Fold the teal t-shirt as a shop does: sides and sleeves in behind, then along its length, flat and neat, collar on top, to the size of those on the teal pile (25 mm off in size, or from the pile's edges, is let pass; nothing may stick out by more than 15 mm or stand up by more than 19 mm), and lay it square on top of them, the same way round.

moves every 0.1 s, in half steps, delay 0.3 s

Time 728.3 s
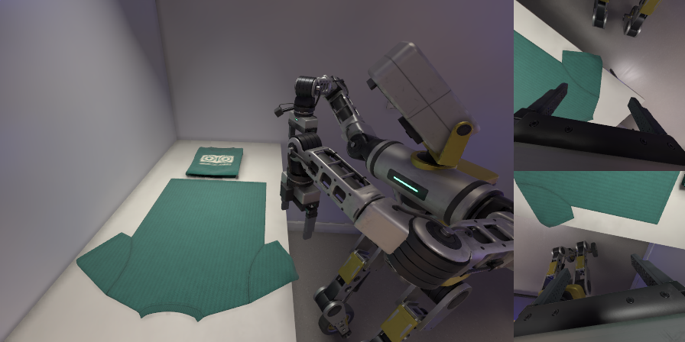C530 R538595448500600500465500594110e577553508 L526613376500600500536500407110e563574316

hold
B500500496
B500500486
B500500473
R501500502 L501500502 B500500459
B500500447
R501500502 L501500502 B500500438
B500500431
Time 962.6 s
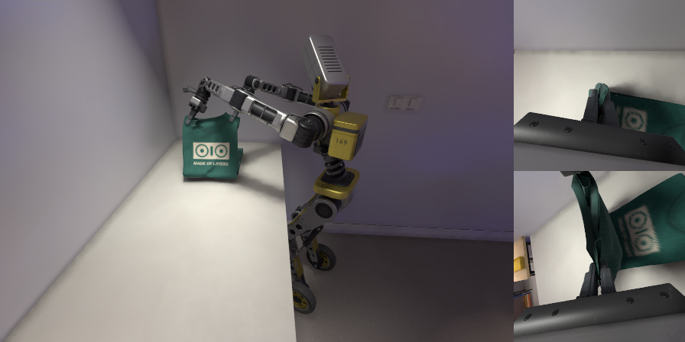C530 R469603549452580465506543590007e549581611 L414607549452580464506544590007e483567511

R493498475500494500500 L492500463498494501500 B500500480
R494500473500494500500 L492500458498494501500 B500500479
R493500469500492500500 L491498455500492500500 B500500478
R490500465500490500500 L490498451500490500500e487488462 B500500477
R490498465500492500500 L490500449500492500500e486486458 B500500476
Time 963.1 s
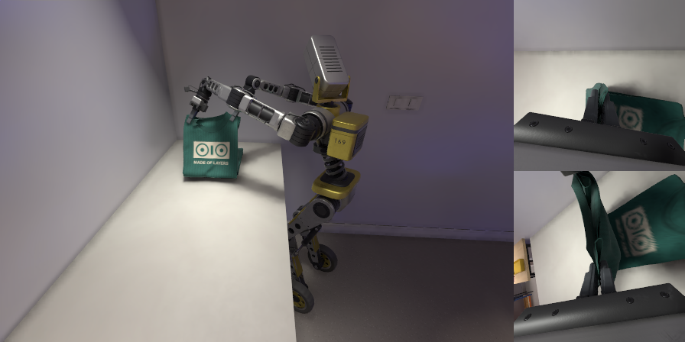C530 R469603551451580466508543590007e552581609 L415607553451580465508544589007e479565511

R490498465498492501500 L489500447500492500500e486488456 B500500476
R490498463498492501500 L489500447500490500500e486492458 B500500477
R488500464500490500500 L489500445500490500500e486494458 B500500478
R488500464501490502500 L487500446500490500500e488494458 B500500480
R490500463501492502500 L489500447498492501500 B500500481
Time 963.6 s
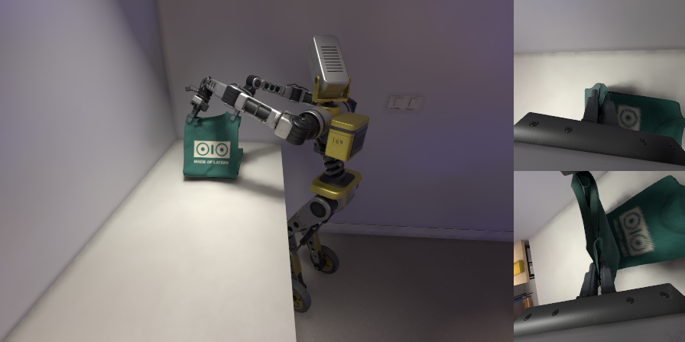C530 R470603552451580466509544589007e556581606 L415607554451580466508543590007e475563509

R492498465500492500500 L490498451498492501500 B500500482
R491498469500492500500 L491500455500492500500 B500500484
R492498473500494500500 L491500459500492500500 B500500487
R493500475500494500500 L492500463500494500500 B500500490
R494500479498494501500 L493500469500496500500 B500500492
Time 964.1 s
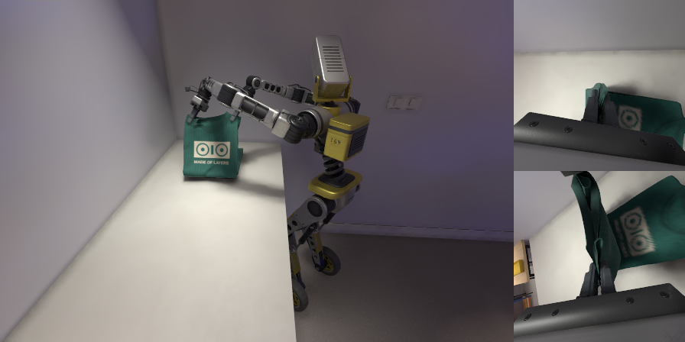C530 R469603551451580466508543590007e558581601 L415607553451580465508544590007e471561506

R495500481498496501500 L495500474500496500500 B500500495
R496500487500496500500 L497500480498496501500
R497498488 L496500485
R498498492 L496500487500498500500
R499500496
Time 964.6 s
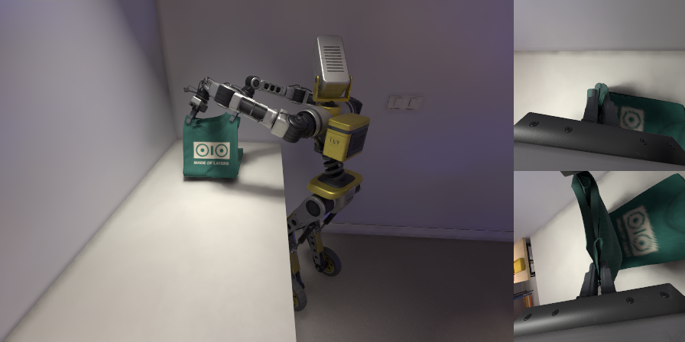C530 R468603549452580464506544590007e557581598 L414607549452580464506544590007e469561503

R499500498 L499498496
hold
hold
hold
R500500500
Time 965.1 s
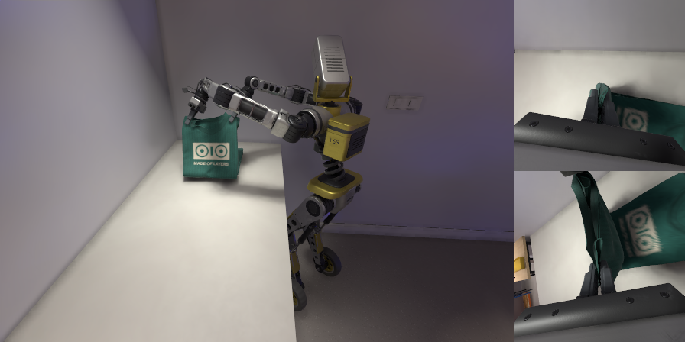C530 R468603547452580464505543590007e557580597 L413607547452580464505543590007e469561501

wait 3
R501500502 L501500502
R502498506500498500500 L500500506500498500500
R501498510 L500500508
R501498510 L501500510
R501498512502500499500 L501500510502500501500
R501498512 L501500512
R500500515502500501500 L500498515502502501500
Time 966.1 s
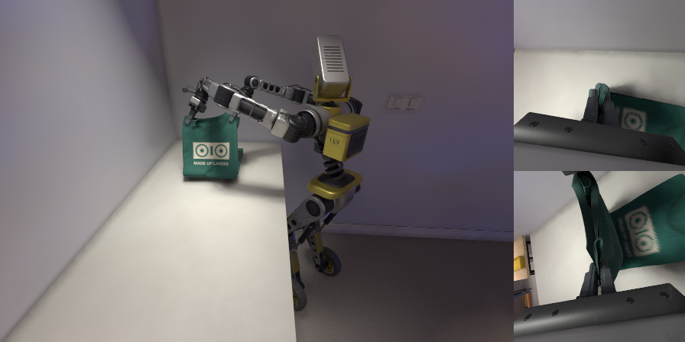C530 R468603549453580464505543590007e557580597 L413607549453580464504543590007e469562503

R500500516502500501500 L500498516
R500500516502500501500 L500500516502500501500
R502498514502500501500 L500500516
R502498514502500501500 L500498516504500501500
R500498516502500501500 L500498516
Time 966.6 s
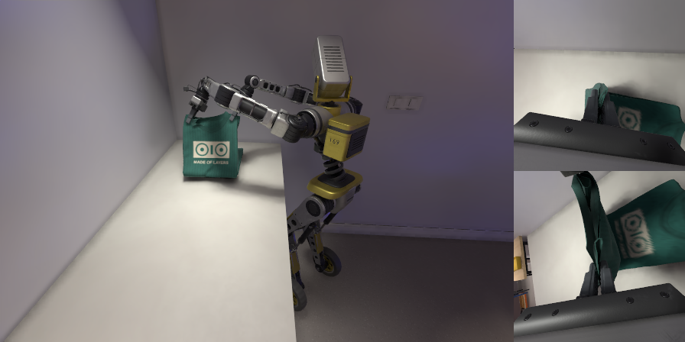C530 R468602553452581466505541591007e558580599 L414606553452581466505541591007e470562506

R500498516502500499500 L502500514
R502498514502500499500 L502500514502500499500
R501498512502500501500 L501500512502500501500
R501500510502500501500 L501498510502500501500
R500500508502500499500 L500498508
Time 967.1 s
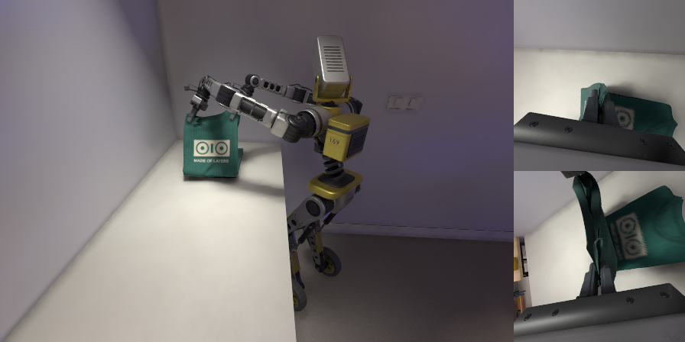C530 R468602557452581468505539592007e559580600 L414606557452582468505539592007e470562509

R502500506 L500500506
hold
hold
hold
hold
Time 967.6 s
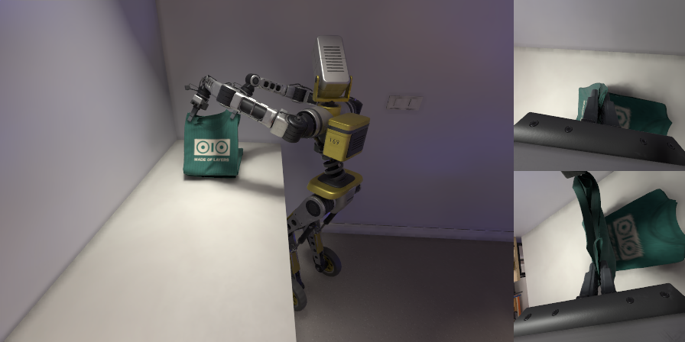C530 R469602559452582469505538593007e559580601 L414606559452582469504538592007e471563510

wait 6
R499498504 L499500504
R500498506 L500500506
R500500508 L501500510
R501500510 L501498510
R501500512498500501500 L501498510498502501500
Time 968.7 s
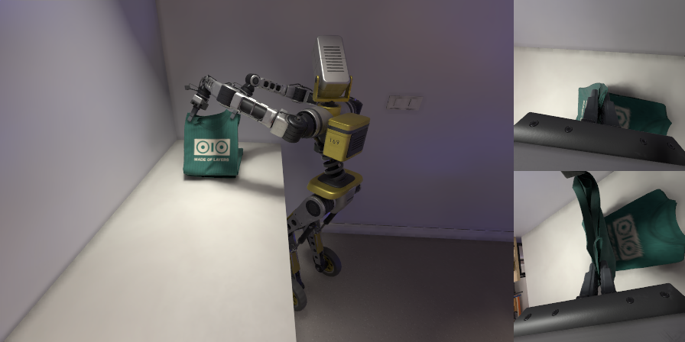C530 R469602559452582469505538592007e559580601 L414606560452582469504538593007e471563511

R502500514 L501500512
R502500514497500503500 L499500513499500502500
R502500514 L500500515497500503500
R500500515498500501500 L500500515
R500500515498500501500 L500500515498500501500
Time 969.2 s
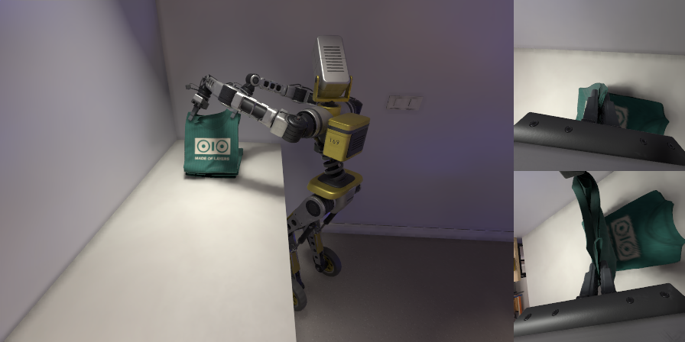C530 R469602563451581468504539592007e560581603 L414606563451581468505539592007e472563515

R500502515496502501500 L499502513498500501500
R502506514 L502504514496500501500
R502510514496500501500 L501508512496500501500
R501514512 L499512513497502503500
R501518512496500501500 L499516511497502503500
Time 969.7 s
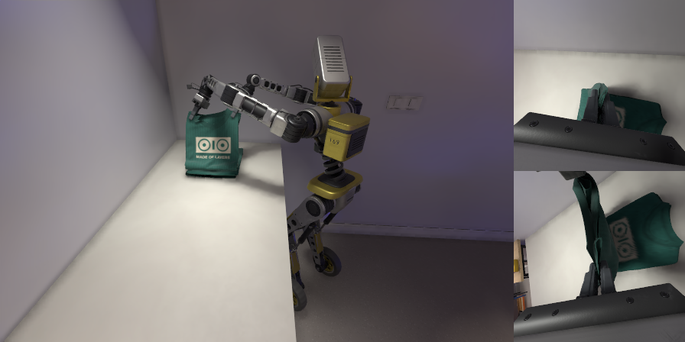C530 R469603567450580466505541591007e562582605 L414607567450580466505541591007e474565521

R501520510 L501518510
R501520510497500503500 L500520508496500501500
R500520508 L500520508
R500518508 L500518506499500502500
R500516506498500501500 L500516506499500502500
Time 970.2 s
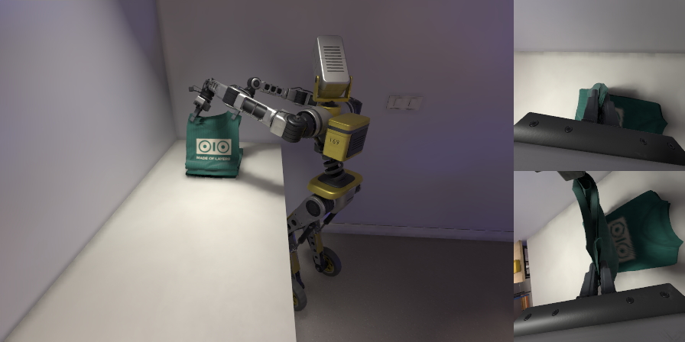C530 R469608569449578464504544590007e563587607 L414611569449578465505544590007e475568524

R501514504 L499514504
R501512504498502501500 L501512504498502501500
L501506502
hold
hold
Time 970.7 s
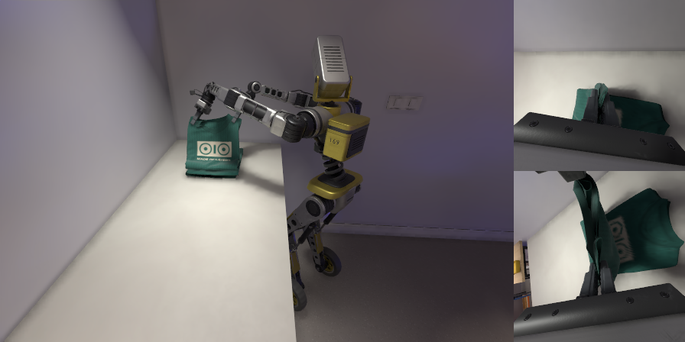C530 R469612571448577464505545589007e565590609 L414615571448577464505545589007e476571526

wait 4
R499500498 L499498496
R499500496498498501500 L498498494498498501500 B500500497
R496500495 L495500491 B500500493
R496500493500498500500 L497502490500498500500 B500500489
R495498489500496500500 L496500485 B500500486
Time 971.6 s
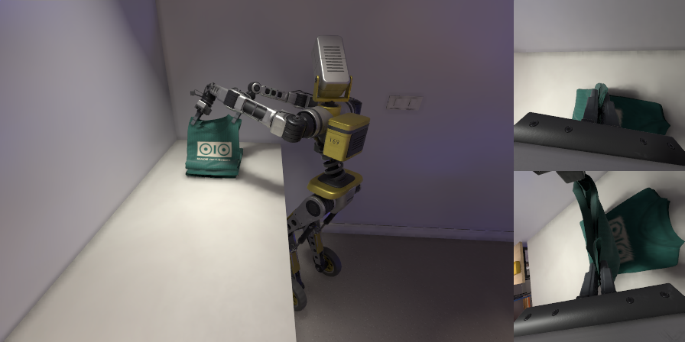C530 R469612571448577463505545589007e565590609 L414615571448577464505545589007e476571526

R493498483500496500500 L493498477500496500500 B500500484
R493500481500496500500 L489500470498494501500e492490479 B500500481
R489500476500494500500 L488500466500494500500 B500500479
R486498473500494500500 L487500462500494500500 B500500478
R486498471500492500500 L486500456500492500500 B500500479
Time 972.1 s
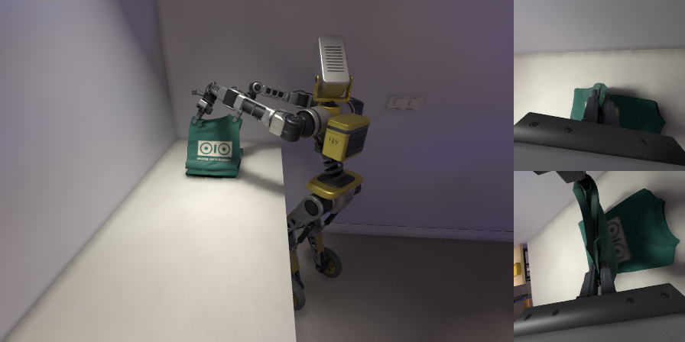C530 R470612574447577465507545589007e567590607 L416615575447577465507545589007e474569529

R485500469500492500500e484490480 L483500453500492500500 B500500479
R485500469500492500500 L483498453500492500500 B500500480
R485498469501492502500 L485498454500492500500 B500500482
R486500471499494502500 L486500456498492501500 B500500485
R486500473498494501500 L485502461498494501500 B500500488
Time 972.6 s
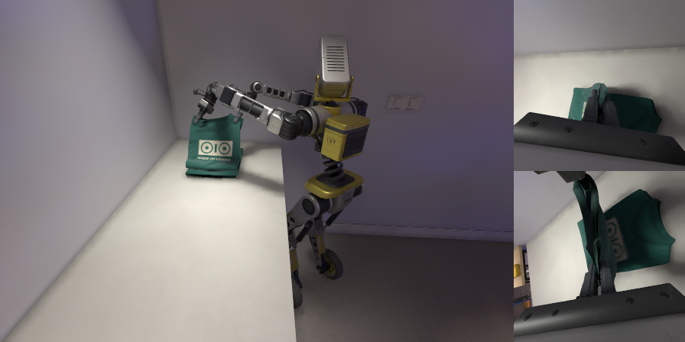C530 R471612576447577465508545589007e570588603 L417615577447577466508545589007e471567528

R490500478500494500500 L486500466500494500500 B500500492
R490500480 L490500472500494500500 B500500496
R492500486500496500500 L493500477
R495500489 L495500483500498500500
R498498492500498500500 L494500487500498500500
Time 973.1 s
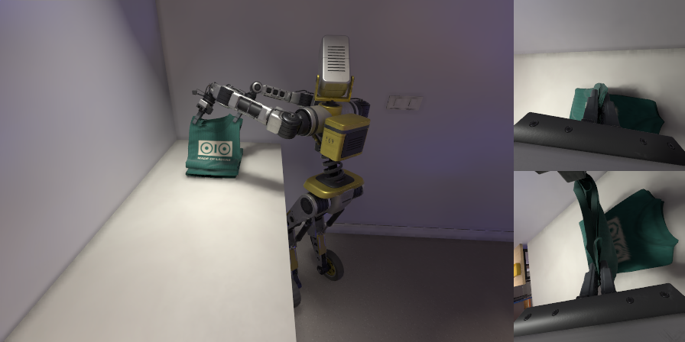C530 R470612573447577464506545589007e569588598 L415615574447577464506545589007e468567526

R498498494
L499498496
hold
R500500500
hold
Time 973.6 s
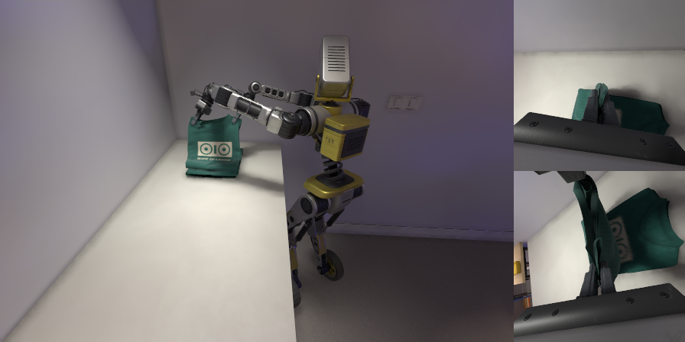C530 R469612571448577464505545589007e568587596 L414615571448577464505545589007e467567523

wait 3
R501504504 L501504504
R500510508498498501500 L500510508498498501500
R501514512 L501514510496498501500
R501516512496500501500 L501518512497500503500
R500520515 L500518515
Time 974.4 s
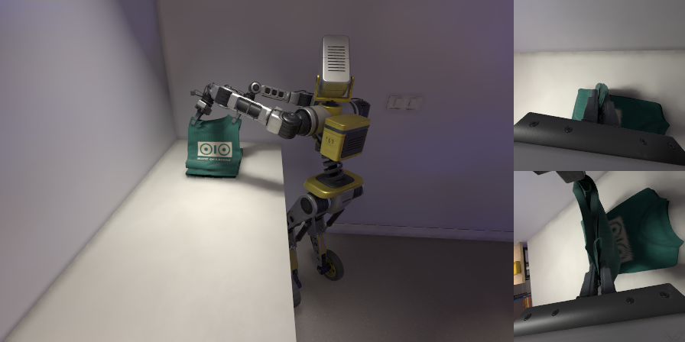C530 R469614573448577463504546589007e568588597 L414617572448577463504546589007e467567524

R500522516499500502500 L500520515499502502500
R501524518499502502500 L500524516497502503500
R501526518497502503500 L501524518
R501528518 L500526521499502502500
R500528521499500502500 L500526521499502502500
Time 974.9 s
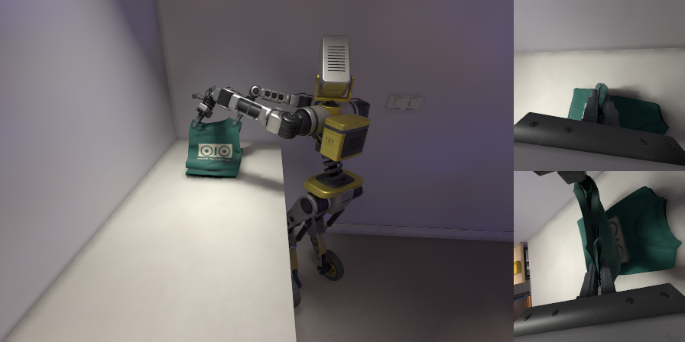C530 R469619576447575462504547588007e569592598 L415622576446575462504548588007e468571529

R500528521499502502500 L501528518
R502530522497502503500 L502530520497502503500
R502530522 L499530519
R500530521499500502500 L501528518
R500528516499502502500 L501526518499500502500
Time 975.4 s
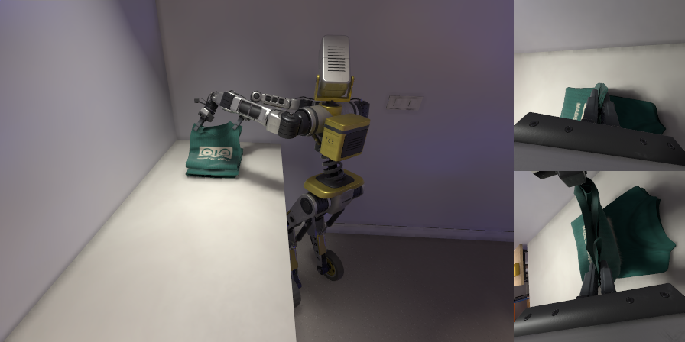C530 R470627582444573461504550587007e571598600 L415630582444573461505550587007e471576536

R501528518 L500526516499502502500
R501528518 L500526516499502502500
R500526515501500502500 L500524515
R501524512 L499522513
R502522514 L501520512501502502500
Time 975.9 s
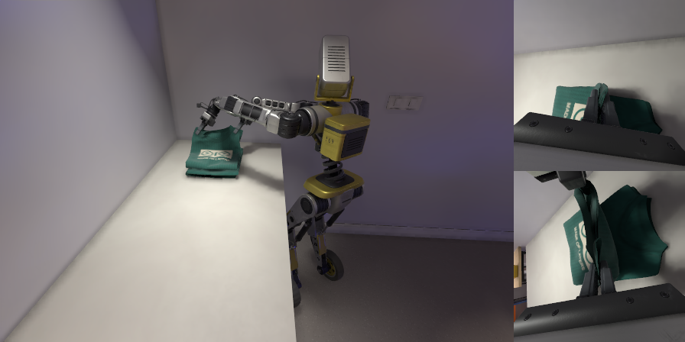C530 R470635587443572461504550586007e572602600 L415637586443572461504550586007e474582542

R501520512 L501518510
R500518508 L500518508
R500516506499502502500 L500516508
R500512506 L500512506
R500510506 L499510504
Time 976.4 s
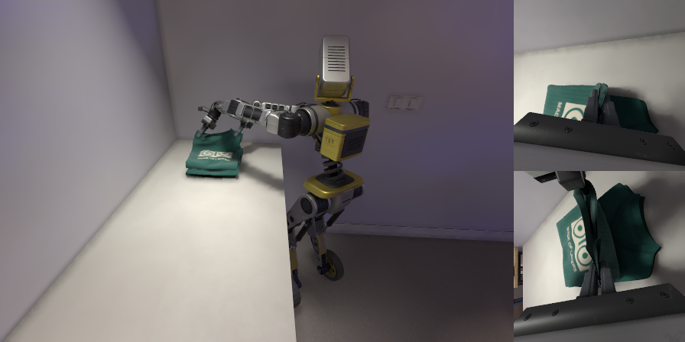C530 R470641590442572461504550586007e572605599 L415642589442572461505550586007e478587546

R501508504 L499508502501500502500
R501504502 L501506502
R501502502
L500500500
hold
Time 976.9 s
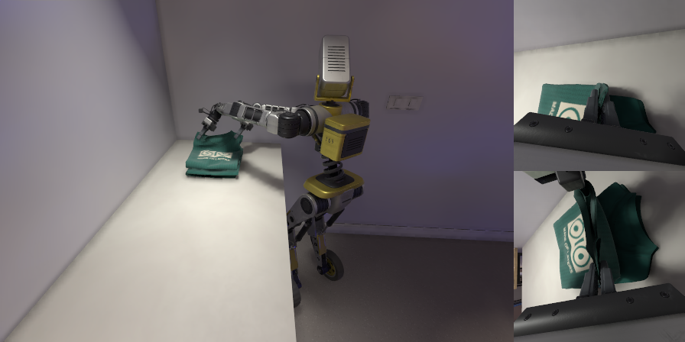C530 R470643591441571461504551586007e573606599 L415644590441571462504550587007e479590548

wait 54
R499496498 L499496498
R501492496502498499500 L499492496498500499500
R501488496 L498488494
R501486496 L498486494
R500484494 L498484492500498500500
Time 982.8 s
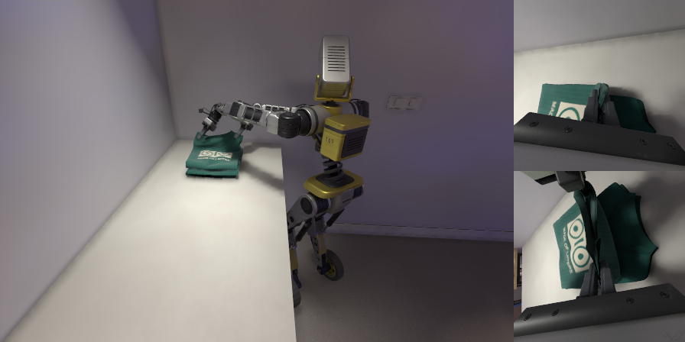C530 R470642591442572461504550587007e573606599 L415643590442571461505551586007e479589548

R500482492 L500484492
R500480492499500498500e501484504 L500482492
R499478490 L499480490
R501476489 L499476490e492472488
R501474487 L499474488e490474488
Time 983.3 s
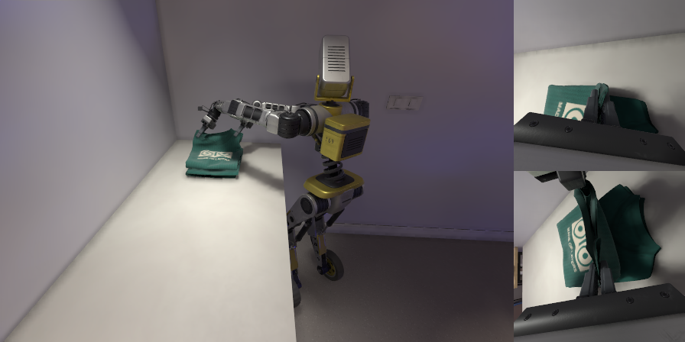C530 R470637589442572462504550587007e573603600 L415639588442572461504550586007e477586545

R501472489 L499472488499498498500
R500470485499498498500 L500472485
R500468485 L500468485
R499464482 L500466484
R501462481 L499464482
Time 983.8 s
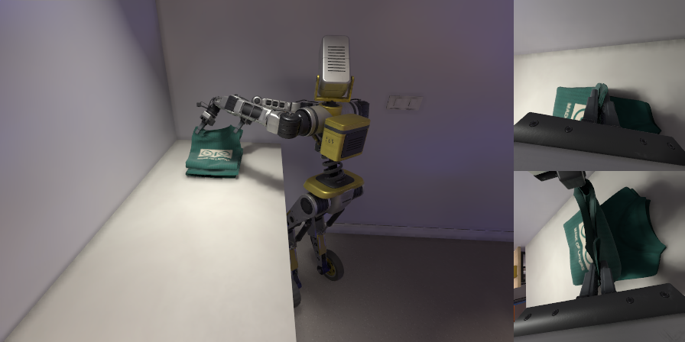C530 R470631586443573461504550587007e572600601 L415633585443572460504551586007e474580541

R501458481 L500462479501500498500
R502458479501498498500 L500460479
R502456477 L503460481
R502454479 L501458483500498500500
R503454481500500500500 L502456485502498499500
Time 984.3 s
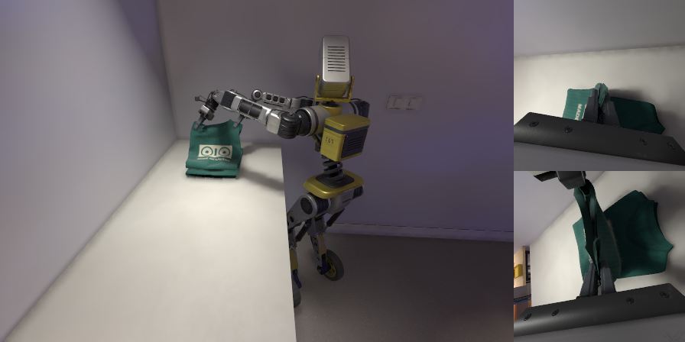C530 R470620581444573461504549587007e571595600 L415623580444573461505550587007e470573534

R503456481502500499500e498466501 L503456487
R503454481502502499500e498466499 L503458489500502500500
R505454482502504499500 L506458490500504500500
R508454483500504500500 L507456494502506499500e501472481
R508454483500506500500 L507456494502506499500e503470482
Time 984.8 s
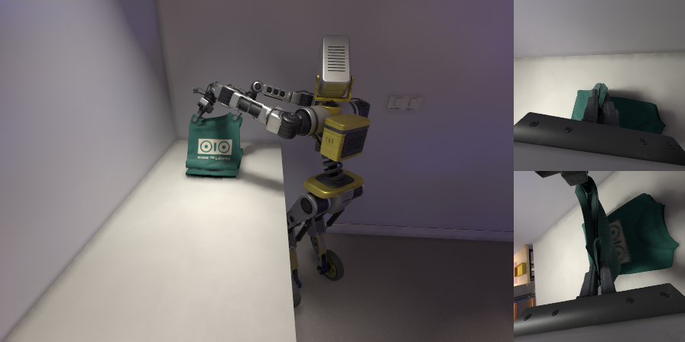C530 R470607575445574463505548588007e570587600 L416610576444574462505549587007e469567528

R508456483500508500500 L509458493499506498500
R508460483502508499500 L509462495499508498500
R508462483500508500500 L508464500500508500500
R508464483500508500500 L508466500501508502500
R508466485500508500500 L509468502500508500500
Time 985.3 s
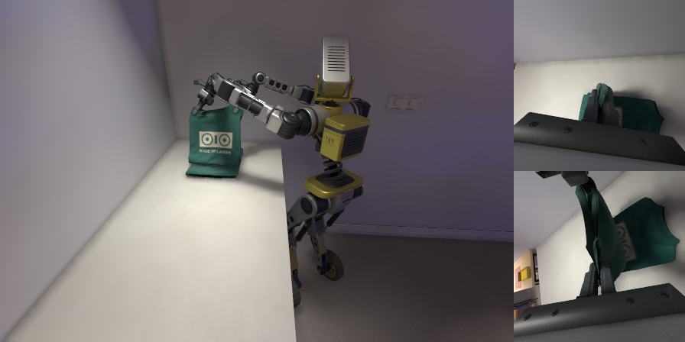C530 R472596571443575467510547588007e571580600 L418600574443575466511548587007e469560523

R508470483500510500500 L509470502500510500500
R506472484500510500500 L509472504500510500500
R506474486500510500500 L510474506500510500500
R506474486498510501500 L510476506498510501500
R507478488498510501500 L510478506498510501500
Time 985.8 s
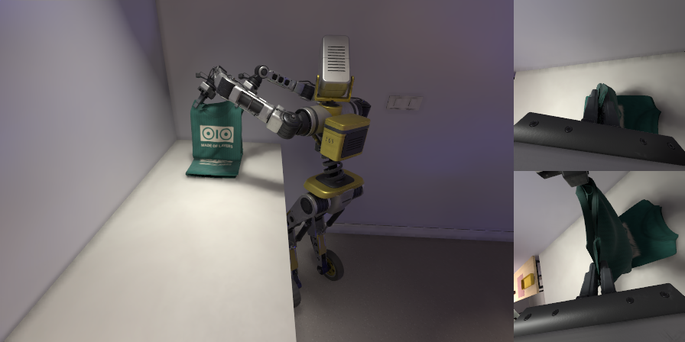C530 R474587566440575472519546587007e571575599 L420591575440575472519547586007e470556520

R507480488500510500500 L508480506500510500500
R506482490500508500500 L508484506500508500500
R506484490500508500500e503480497 L508484506500508500500
R504488493500506500500 L508486506500508500500
R504490493500506500500 L505490505500506500500
